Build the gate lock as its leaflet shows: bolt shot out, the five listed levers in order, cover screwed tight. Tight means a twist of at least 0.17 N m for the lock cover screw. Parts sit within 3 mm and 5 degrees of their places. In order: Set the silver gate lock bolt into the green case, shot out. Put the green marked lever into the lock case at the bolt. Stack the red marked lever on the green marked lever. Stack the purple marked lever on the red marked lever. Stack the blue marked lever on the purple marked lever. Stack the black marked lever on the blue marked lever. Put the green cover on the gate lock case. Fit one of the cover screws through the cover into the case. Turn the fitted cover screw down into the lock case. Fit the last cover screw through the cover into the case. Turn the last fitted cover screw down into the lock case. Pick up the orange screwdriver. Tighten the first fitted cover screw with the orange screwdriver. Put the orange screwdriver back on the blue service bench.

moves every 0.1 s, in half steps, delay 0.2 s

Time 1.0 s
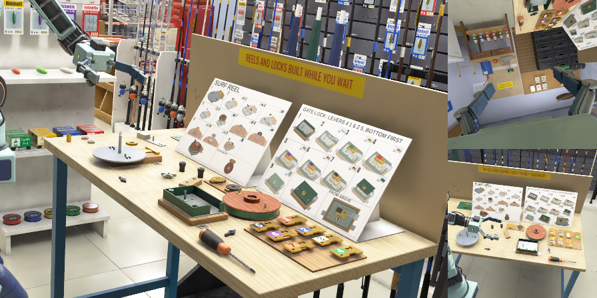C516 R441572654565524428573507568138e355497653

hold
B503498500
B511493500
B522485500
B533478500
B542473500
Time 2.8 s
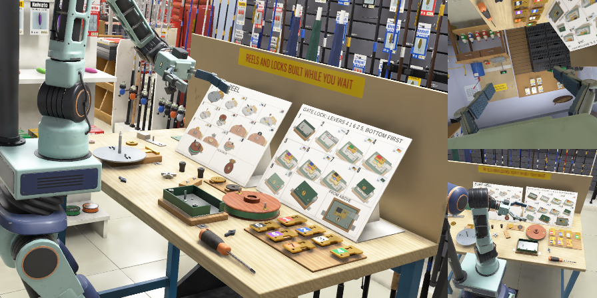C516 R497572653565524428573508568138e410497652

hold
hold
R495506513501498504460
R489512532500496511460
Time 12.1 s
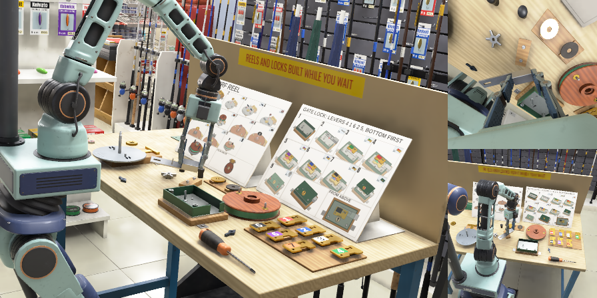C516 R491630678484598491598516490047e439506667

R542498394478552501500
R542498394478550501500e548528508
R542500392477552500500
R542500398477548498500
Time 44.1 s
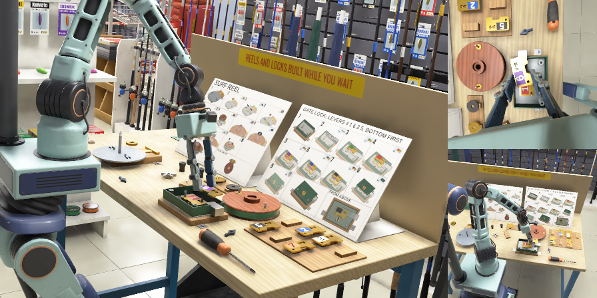C516 R495633645521594474425498433040e422505682

R483514513499516497500
R494510504
R499506502
hold
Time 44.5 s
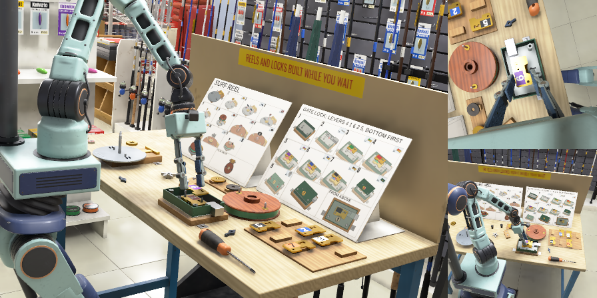C516 R492635648519594471419499442040e418509690

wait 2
R500502500
R500506500498498499500
R500508500
R500508500
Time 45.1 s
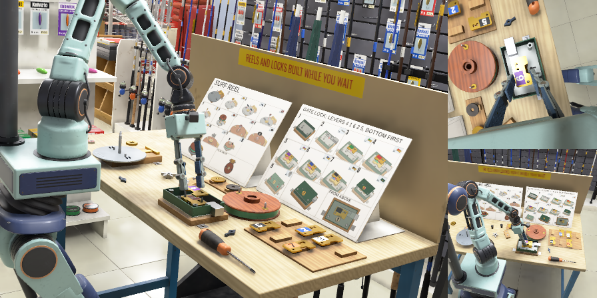C516 R492636648520594471419499441040e419509690

R500508500
R500508500
R500510500
R500510500
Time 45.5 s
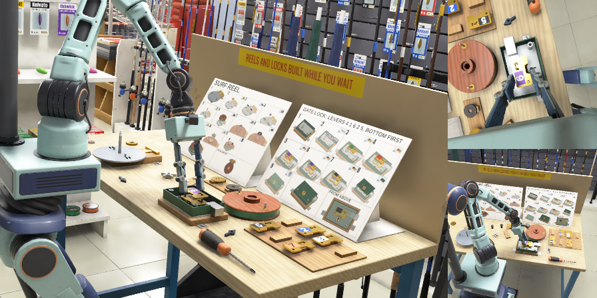C516 R492638648520594471419499441040e421510691

R500510500
R500508500
R500508500
R500510500
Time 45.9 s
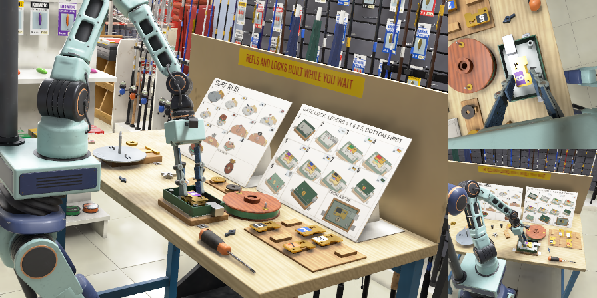C516 R492640648520594471419499441040e423510691

hold
hold
hold
hold
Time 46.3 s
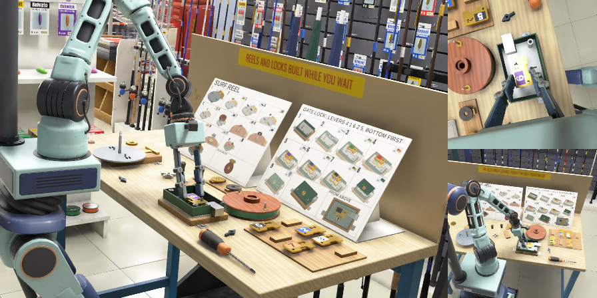C516 R492642648520594471419499441041e424511691

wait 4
R500500500500500500510
R500500500500500500507
hold
hold
R500496500
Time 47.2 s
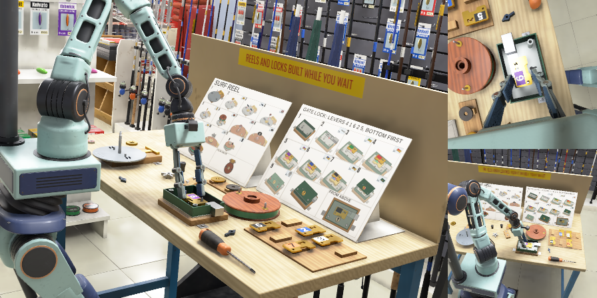C516 R492642648520594471419499441048e424511691

R500484500
R503468499502498501500
R508452496502494501500
R522448491501488503500
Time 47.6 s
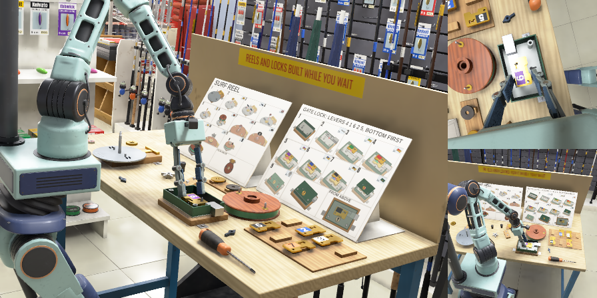C516 R492638648520594471420499440048e421509690

R547462481502474505500
R570480470504460508500
R583492462504452508500e570494446
R585498462504450506500e575508463
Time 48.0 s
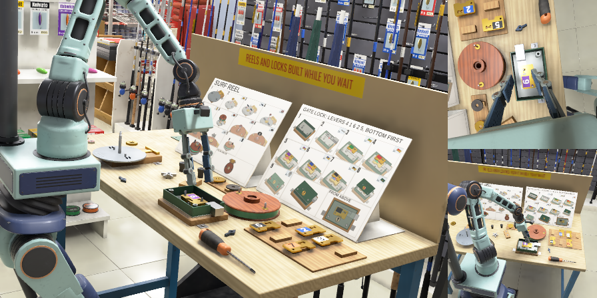C516 R504630643522595479436498423048e424504678

R587504463505448504500e578512459
R585504462504448501500e573514449
R590502462504446499500e574516441
R594502461505442498500
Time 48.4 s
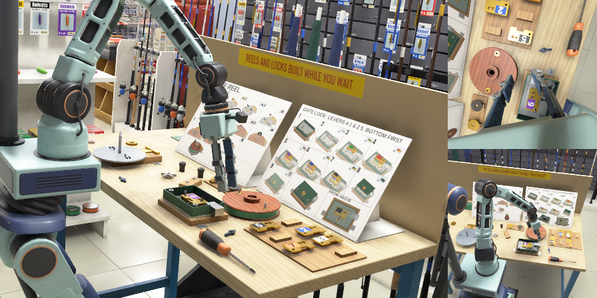C516 R523630635524597491470499405048e440507670

R597504458503442497500
R600504457504440495500
R599504459505440491500
R599504459504440489500
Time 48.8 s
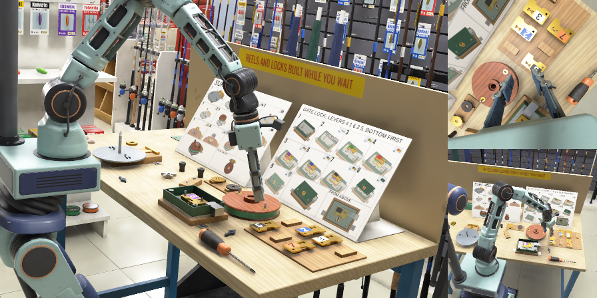C516 R541630627526596504508502400048e457514656

R596508462503444486500
R588512467503450486500
R566522475502462488500
R539534484501476492500
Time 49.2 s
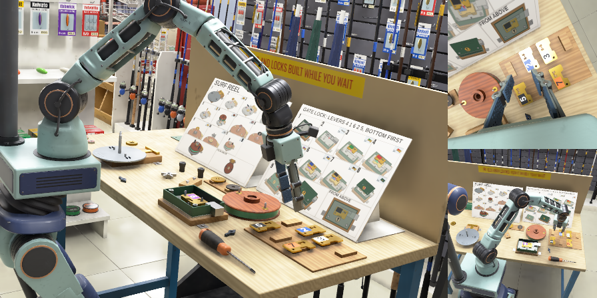C516 R564632618530593520551502414048e471526640

R518534496499488496500
R506528500e511516500
R501516503e504506506
Re501500504
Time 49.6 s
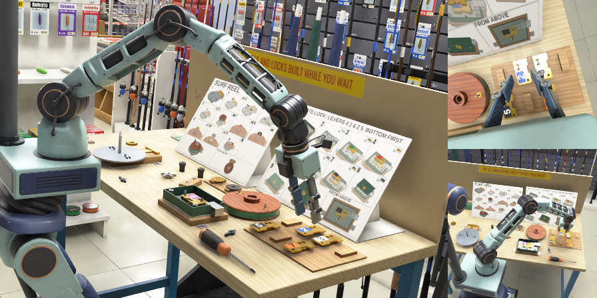C516 R568638616530593522558501419048e477533635

hold
hold
R500510500
R500518500
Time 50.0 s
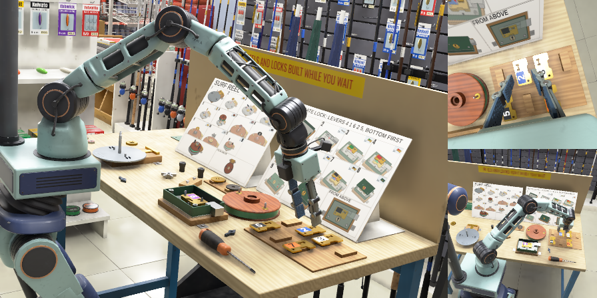C516 R568639616530593522558500419048e477533635

R500526500
R499526502
R499524502
R500518500
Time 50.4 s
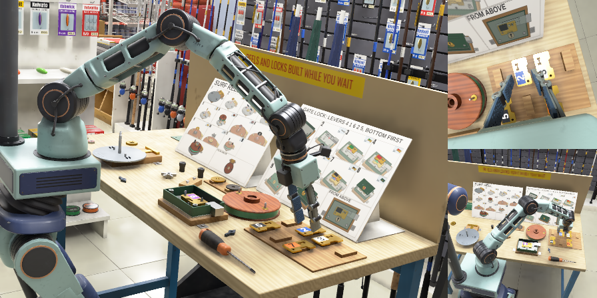C516 R568644617530593522558500419048e478535635

R500510500
R500502500
hold
hold
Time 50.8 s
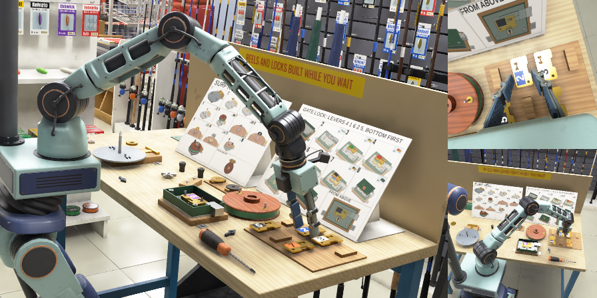C516 R568646617530593522558500419048e479536634

R500500500500500500481
hold
hold
hold
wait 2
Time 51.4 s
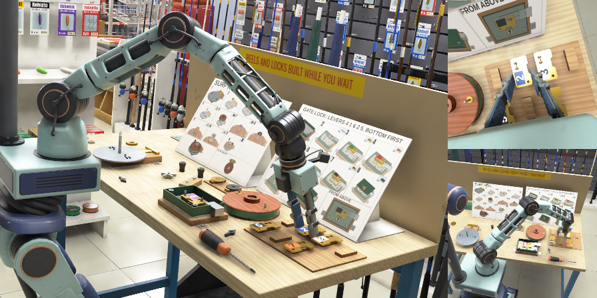C516 R568646617530593522558500419041e479536634

R500494500
R500482500
R498464499
R496446501500502500500
